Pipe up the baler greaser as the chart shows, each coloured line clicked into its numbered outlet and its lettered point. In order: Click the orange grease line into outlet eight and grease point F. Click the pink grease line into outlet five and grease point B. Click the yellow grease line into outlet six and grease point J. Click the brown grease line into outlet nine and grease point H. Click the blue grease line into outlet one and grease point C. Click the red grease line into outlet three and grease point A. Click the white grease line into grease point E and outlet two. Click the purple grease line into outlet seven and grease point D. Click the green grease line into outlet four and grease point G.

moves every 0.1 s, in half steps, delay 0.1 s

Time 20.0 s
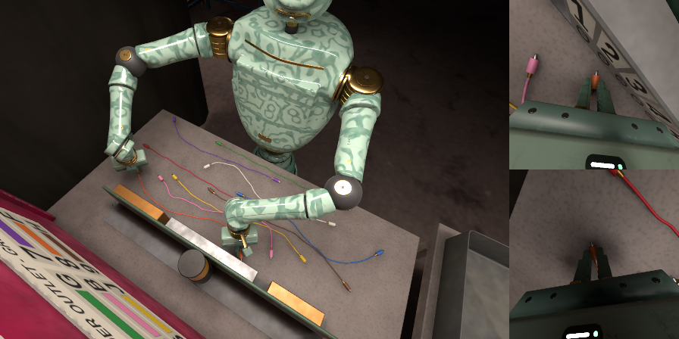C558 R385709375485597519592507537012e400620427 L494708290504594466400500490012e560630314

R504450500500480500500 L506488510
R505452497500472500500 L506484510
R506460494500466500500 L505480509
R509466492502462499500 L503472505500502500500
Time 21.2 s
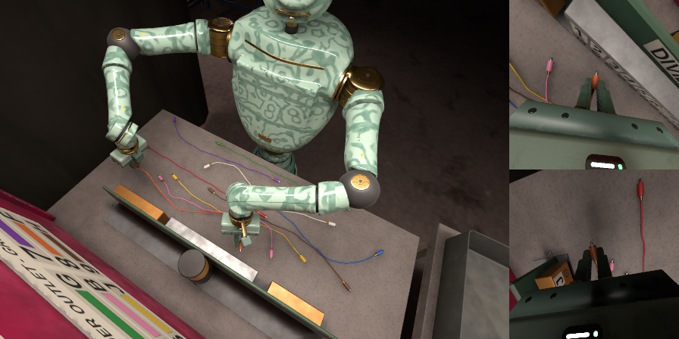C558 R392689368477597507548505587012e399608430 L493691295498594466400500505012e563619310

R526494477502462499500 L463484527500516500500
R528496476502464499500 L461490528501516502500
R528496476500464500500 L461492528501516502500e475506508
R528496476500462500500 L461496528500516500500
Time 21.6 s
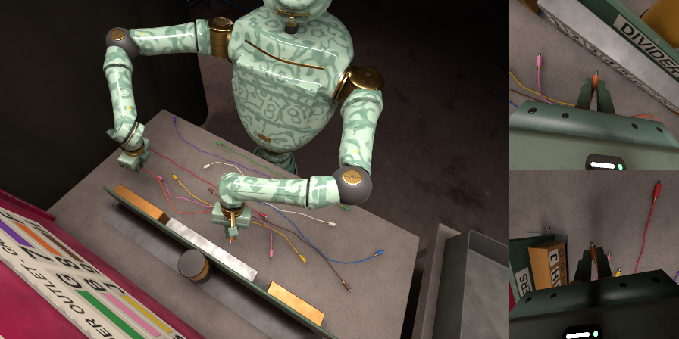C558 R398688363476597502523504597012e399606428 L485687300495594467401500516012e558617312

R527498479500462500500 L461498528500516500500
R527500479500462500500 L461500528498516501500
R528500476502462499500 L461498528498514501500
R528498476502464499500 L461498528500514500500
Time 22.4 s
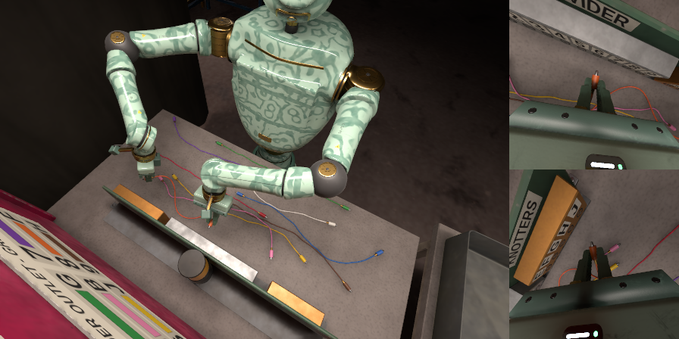C558 R409687353478597490468502595012e401605421 L468687312487594469408500538012e545618317

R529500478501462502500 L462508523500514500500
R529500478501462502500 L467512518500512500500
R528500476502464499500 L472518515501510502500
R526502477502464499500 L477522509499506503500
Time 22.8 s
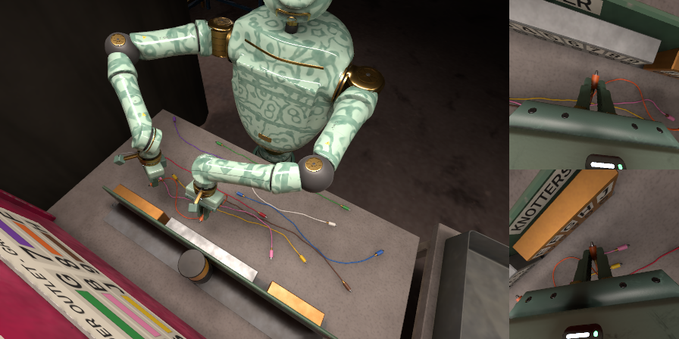C558 R415687348481597485442502582012e403605418 L460689317484594470412500548013e538619321

R526504477500462500500 L485524502
R525508475499462503500 L490522499500502500500
R524514474501464502500 L495520496
R518528472500474500500 L498516497
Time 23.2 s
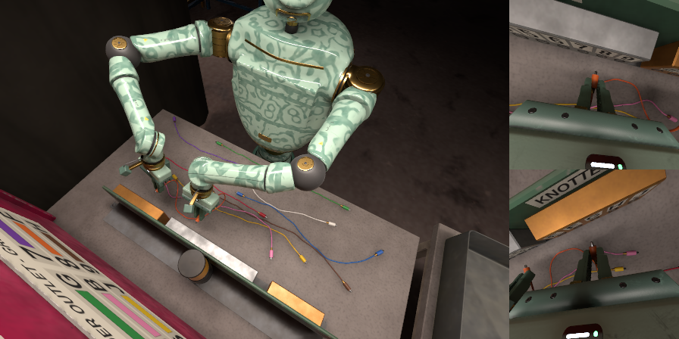C558 R420689342486597481422501563012e405605414 L456694318483594471414500550012e535623323

R512540474500484500500 L499514498
R506536482500492500500 L499510498
R501526490 L499506498
R498512497
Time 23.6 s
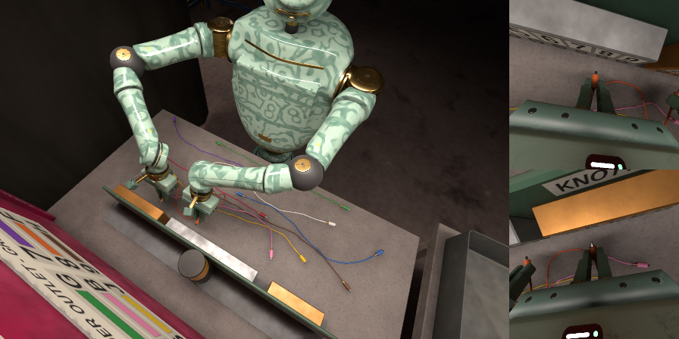C558 R423696337489597480414500551012e407610408 L456697317483594471414500551011e535625324

R500504500
hold
hold
hold
R494502499 L496496498490500506500
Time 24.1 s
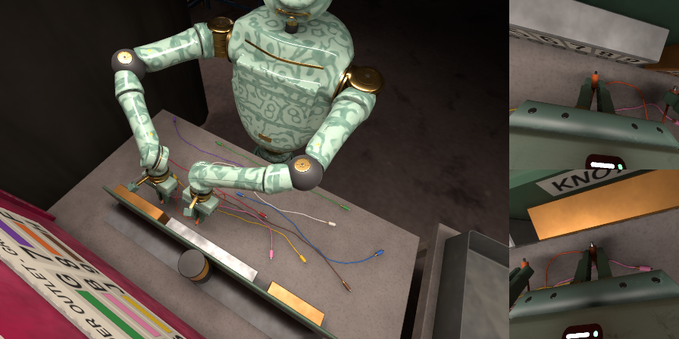C558 R422697337489597480414500551012e408611408 L456697317483594471414500551011e535625325

R486504497 L493494493478500511500
R484504493 L493494493472498515500e494488499
R485502491 L493496493470498516500e491480501
R488502488 L490496487473500514500e487478506
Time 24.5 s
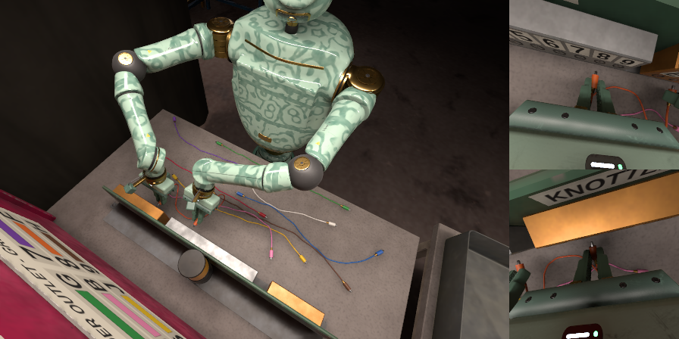C558 R419698335489597480414500551012e408612408 L454697316475587457413500550011e535624324

R492500486 L489496481481500511500e485482507
R493498485 L487496480488500507500e488488507
R491500485499500503500 L489500478e490494506
R489498481497498502500 L490498480497500502500
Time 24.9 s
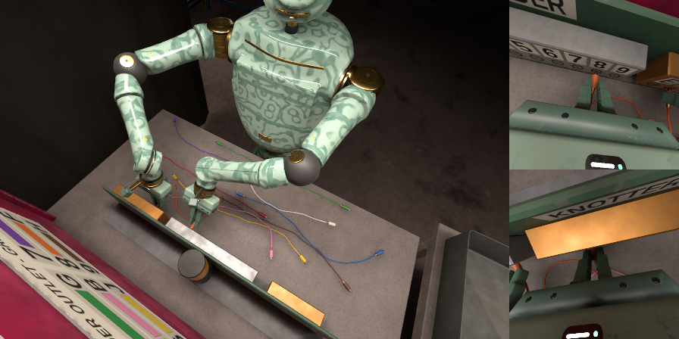C558 R418699333489597481414500551012e409613406 L452696312469579447413500550012e532621325

R487500480495500503500 L490500480
R487500480495500503500 L490500480495500503500
hold
hold
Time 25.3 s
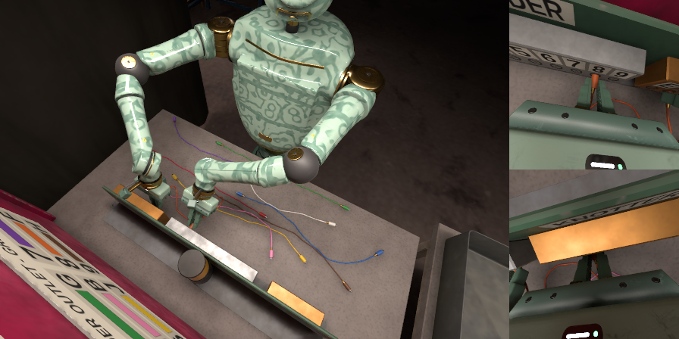C558 R417699332488597480414500551012e410613405 L451696311469578446413500550011e531620326

hold
R490500483495500503500 L491500482
R486500478493500504500 L489500478497500502500
L489500478495500503500
hold
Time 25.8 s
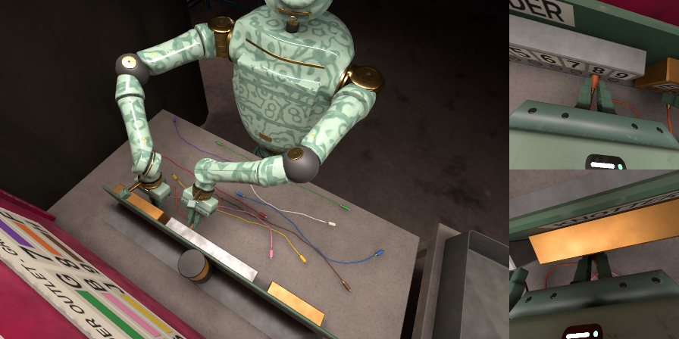C558 R417699331487597480414500551012e410613404 L451696311469578446413500550012e531621326

R495500491496500500500 L496500490500500500500
R500500500500500500500 L501500502503500498500
R503500505502500499500 L503500505
R504500507502500499500 L505500509502500499500
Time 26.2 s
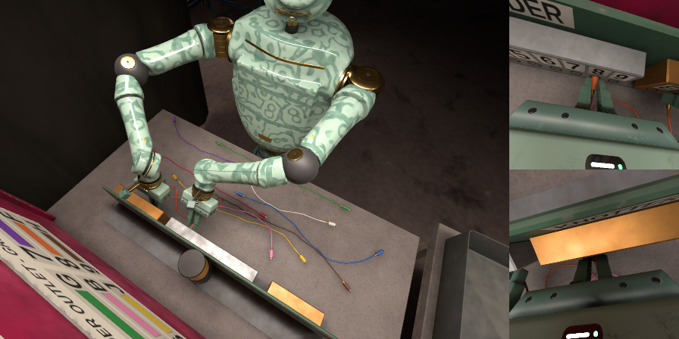C558 R416699331488597479414500551012e409613405 L451696310469578446413500550012e531620326

hold
hold
R504500507502500499512 L504500507503500498512
hold
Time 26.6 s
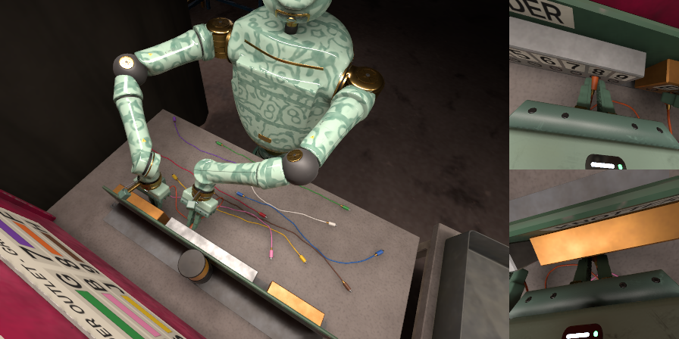C558 R416699331488597480414500551012e409613405 L451696310469578446413500550012e531620326

hold
hold
hold
hold
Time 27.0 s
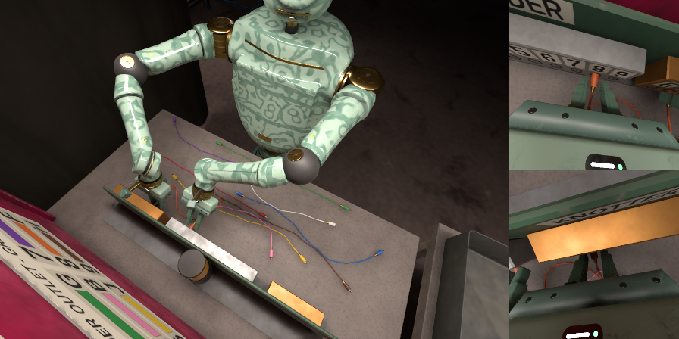C558 R417699332488597480414500551024e409613405 L451696311469579447414500550024e531620326

hold
R502486503 L502492503
R504472507500502500500 L503486505
R504462514500510500500 L506480506
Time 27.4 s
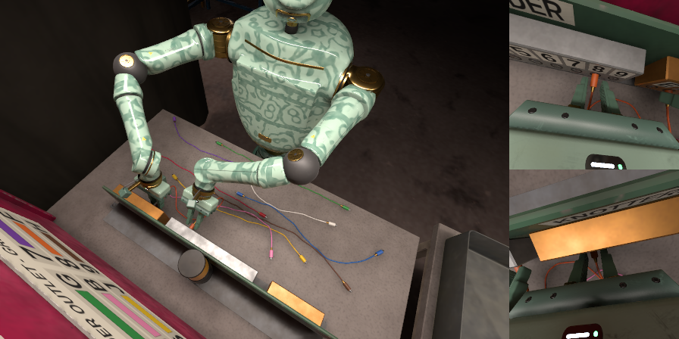C558 R417697332488597480414500551024e409612406 L451695312469579447414500550024e531620326

R503462520500522500500 L509476506
R499472522500532500500 L514470503500498500500
R497482523500536500500 L524468501502496499500
R496488521500538500500 L539472495505492497500
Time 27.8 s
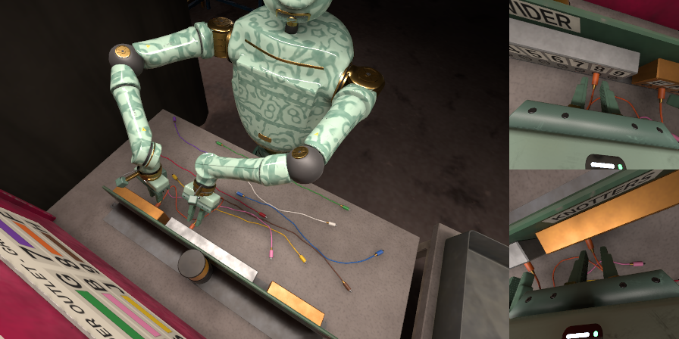C558 R417690336485597483424500565024e407607408 L454690312470579447413500549024e533615324

R496492521500538500500 L553480491509490495500
R496496521500540500500 L562490486510488494500
R495498522498540501500 L564498482510488496500
R495498522500538500500 L563504480510488496500
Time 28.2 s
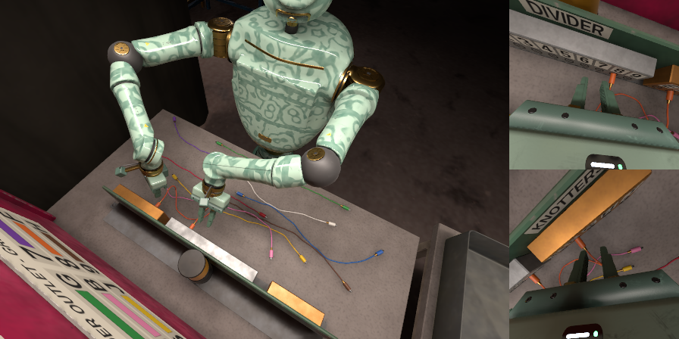C558 R417689341480597487446500584024e407606410 L465687310476583450410500543024e539610319

R495498522500538500500 L563504480510488494500
R495500522500538500500 L563504480510488494500
R495502522501538502500 L563504480510488496500
R495504522501540502500 L563506480510488496500
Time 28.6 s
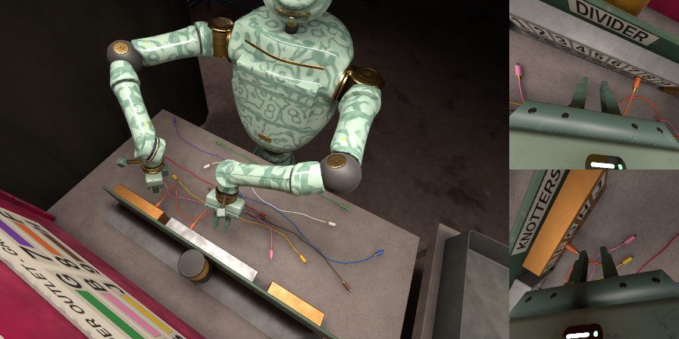C558 R415689345477597493472500596024e406606411 L478688305483587454406500535024e549608314

R495504522500540500500 L563506480511490495500e555504483
R495502522500538500500 L561504481511490495500
R495502522500538500500 L561504481511488498500
R495502522500538500500 L561504481511488498500
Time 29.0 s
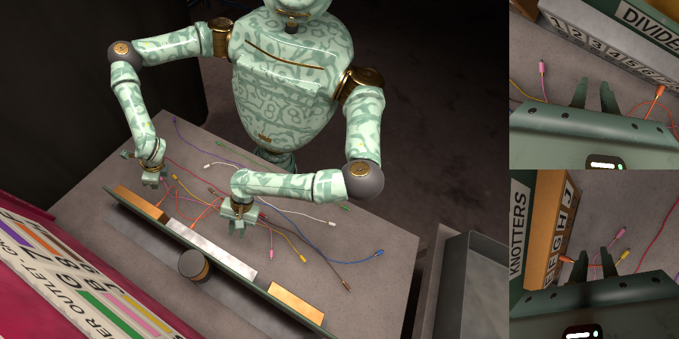C558 R414690350476597500500500600024e406607411 L491689301489591460404500528024e561608311

R495504522500538500500 L563504480510488496500
R494502520501538502500 L563504480510488496500
R494502520501538502500 L561504481511488498500
R495504522500540500500 L558504483511490498500
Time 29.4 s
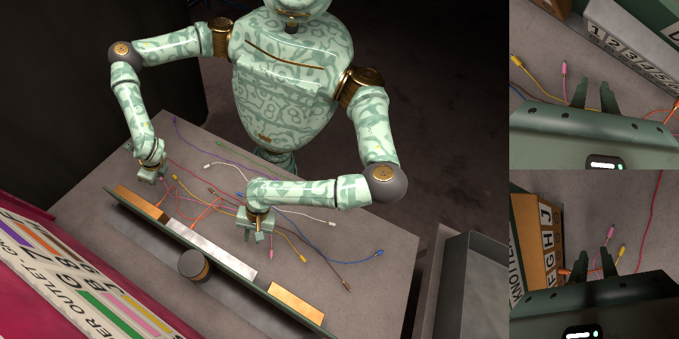C558 R413691354476597507528500596024e405608412 L504690297493594466402500519024e572608309

R495504522500540500500 L553504484511490498500
R493504523500538500500 L545504486508490498500
R495502522500538500500 L539502488506492499500
R494502525500538500500 L531502490
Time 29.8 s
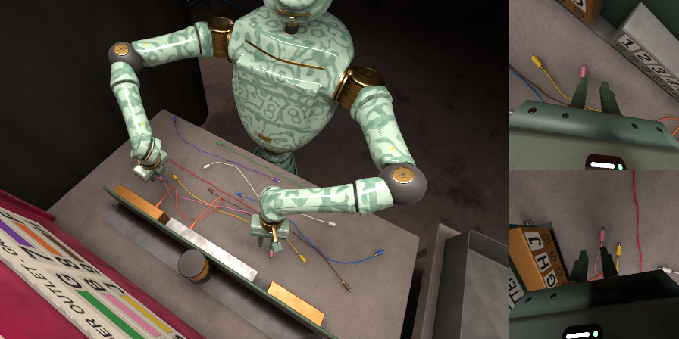C558 R411692359479597514557500582024e404610415 L516691293497596473401500511024e584608308

R494504525501538502500 L525500492502498499500
R492504526501528502500 L518500496
R493504523500516500500 L512500497
R496502517
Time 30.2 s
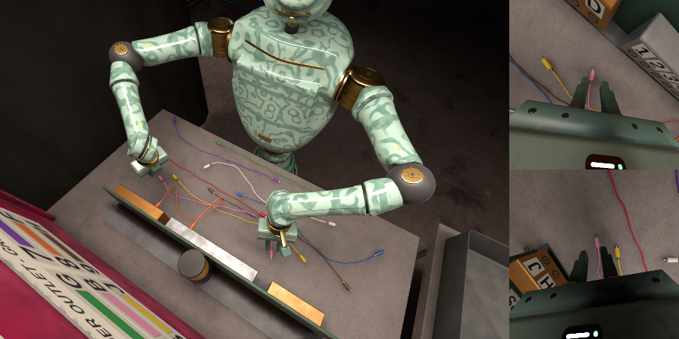C558 R410692364482597519573500569024e403611417 L520691291497596474401500511024e587608309

R500500507500502500500
hold
hold
hold
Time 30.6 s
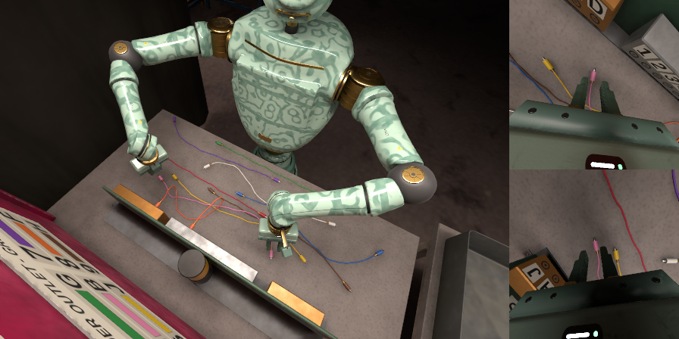C558 R410693365482597519574500567024e402611418 L520691291497596474401500511024e588608309

hold
R501512502 L500512500
R501530502 L500528500
R501550502502500499500 L500550500503498501500
R500564500 L499562498503496501500
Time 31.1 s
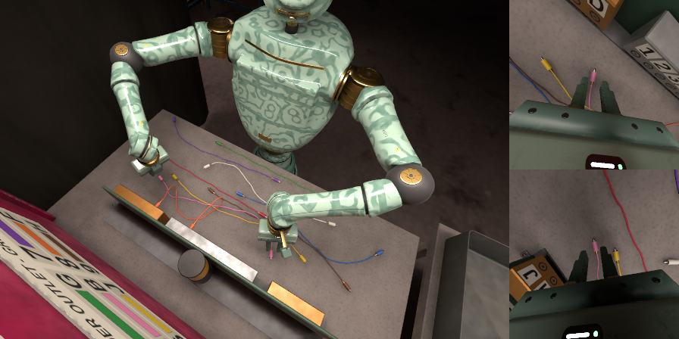C558 R410696365482597519574500567024e403612418 L520694291497596474401500510024e587610309

R500558500 L500558500
R501542502 L500542500
R501528502 L501528502
R501520502 L501518502
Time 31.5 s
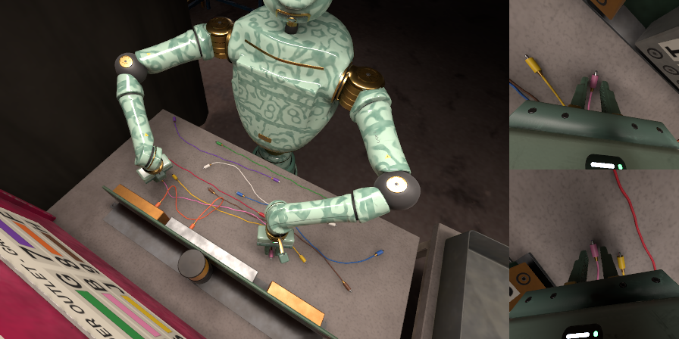C558 R410707365483596520574499567024e404619415 L520706291498597475400500509024e584617309

R500510500 L500510500
hold
R500500500
R501500502500500500476 L501498502500500500476
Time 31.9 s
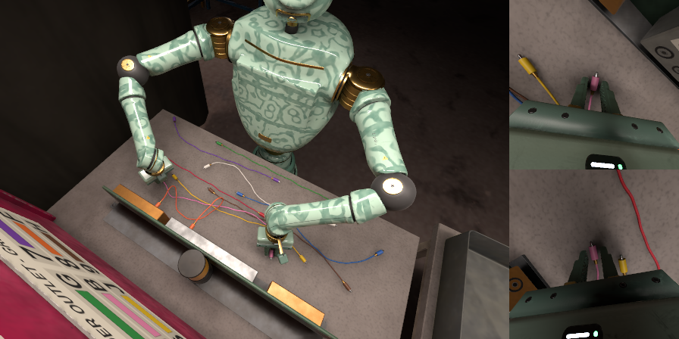C558 R410710365483597520574499568024e405621415 L520709291498597475400500509024e584618309

hold
hold
hold
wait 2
R500488500 L500492500
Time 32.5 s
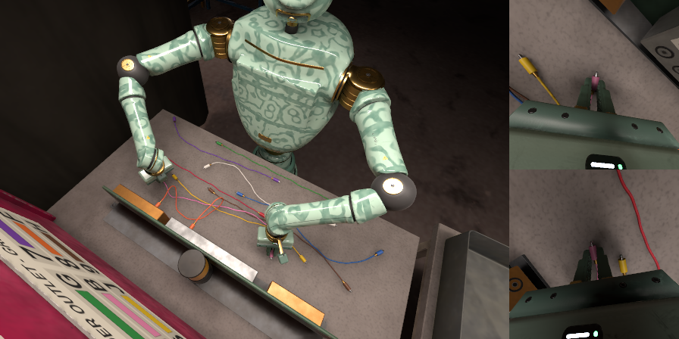C558 R410710365483597520574500568012e405621415 L520709291498597475400500509011e584618309

R501476502 L500486500
R504458500500494500500 L500478500
R510446501500488500500 L501470502
R522446501500478500500 L501460502500504500500
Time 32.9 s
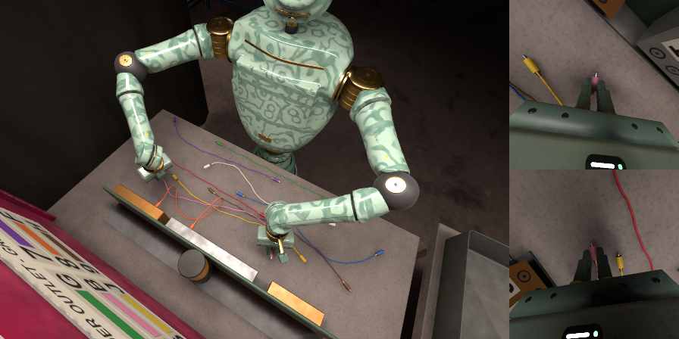C558 R411704365482597519572500570012e404618416 L520705291498597475400500509011e584617309

R534454498500470500500 L502454499500506500500
R543464497500466500500 L503446498500510500500
R550472497500464500500 L507442496500512500500
R556482499500464500500 L510448494500512500500
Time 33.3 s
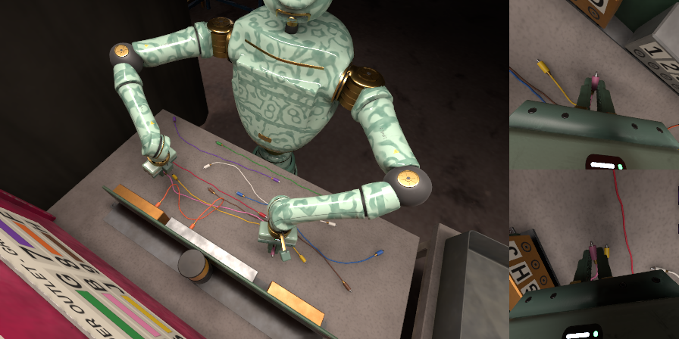C558 R418695365479597514555500584012e403611416 L520695290496597475401500515011e587611309

R557490498500466500500 L515456493502510499500
R556494496500468500500 L518470491502508499500
R555496497499472498500 L518484491
R541498498501482497500 L515494491500502500500
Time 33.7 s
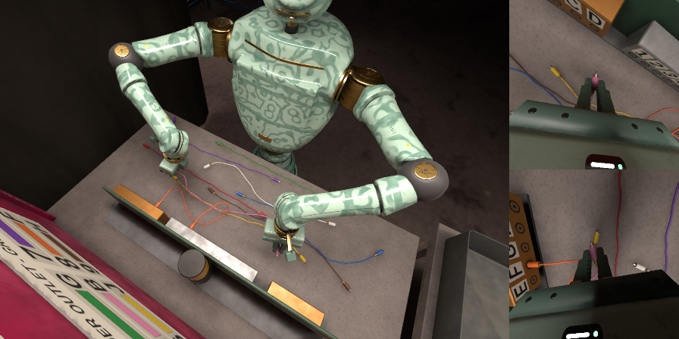C558 R430693364476597509533500595012e405609412 L523687289495597476402500521011e592605309

R528500499 L510498494
R514500501500498500500 L505498497
hold
hold
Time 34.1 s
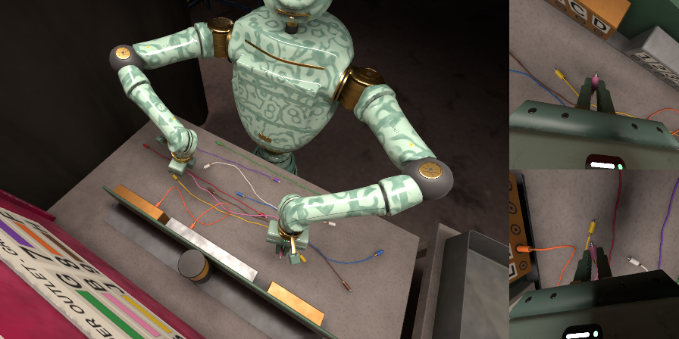C558 R435693364476597507527499596012e407609410 L525687287495597476402500522011e595605310

L501500502
B500501500
R500500500 B500508500
B500520500
B500530500
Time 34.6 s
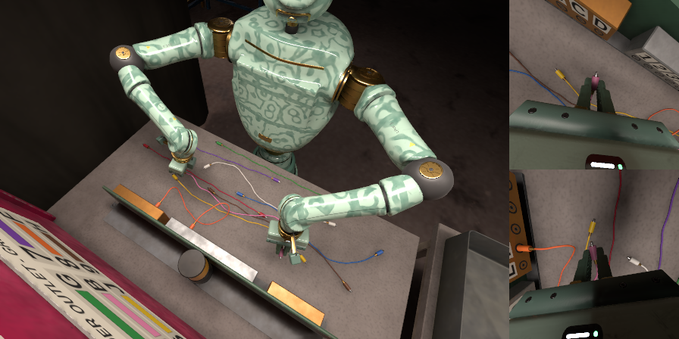C558 R435693363476597507527500596012e408609409 L526686287495597476402500522011e596605309

B500532500
B500525500
B500512500
hold
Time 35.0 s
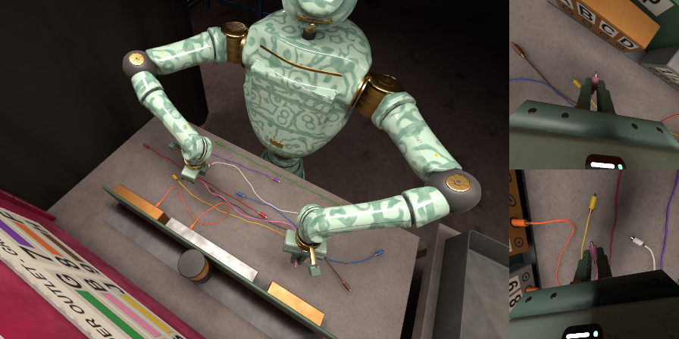C558 R447693356475597507527499596012e418609403 L538687280494597476402499522011e606605303

hold
hold
hold
hold
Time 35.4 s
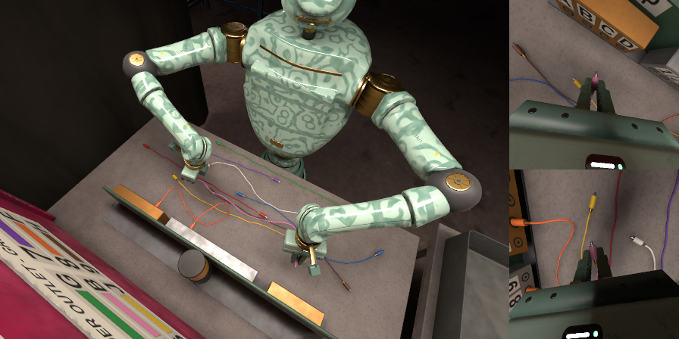C558 R446693357476597507527500596012e418609403 L537687281495597476402500522011e606605303

hold
hold
R510498489500496500500 L502498499
R523496476500490500500 L504500495
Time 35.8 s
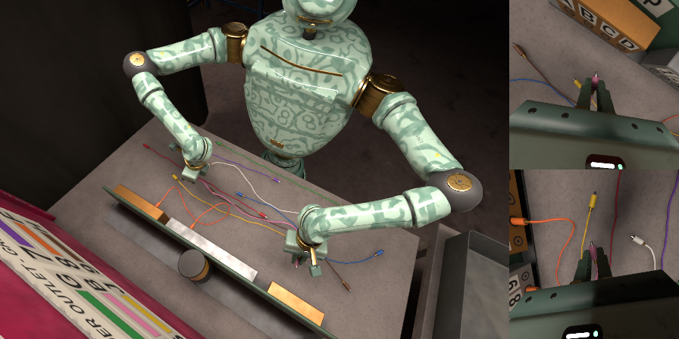C558 R447693357476597507527500596012e418609403 L537687281495597476402500522011e607605303

R531494467500480500500 L508500490500502500500
R537492461500468500500 L509500488500504500500
R538492458500462500500 L511498484500506500500
R539492460498462501500 L512498481500510500500
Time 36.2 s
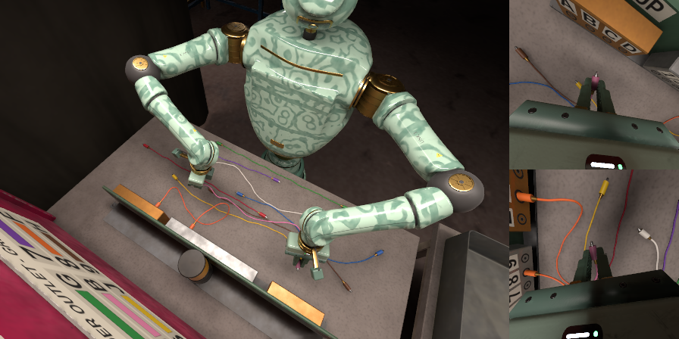C558 R452692350475597504513499599012e422608396 L538687279494597476403500523011e608605303

R539492460497464499500 L514500480498514501500
R538492458499462498500 L514500480498514501500
R537494456500462500500 L512502481500514500500
R537494456500464500500 L512502481500516500500
